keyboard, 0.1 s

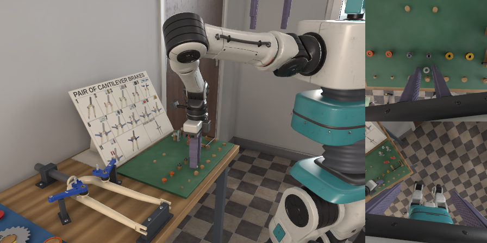R 325 43 1094, 0 100 0, 94 0 34, 128. L 49 484 836, 0 100 0, 33 0 94, 27. Base. Camera 513, 0 37 93, 100 -1 0

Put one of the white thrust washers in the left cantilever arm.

L> f2
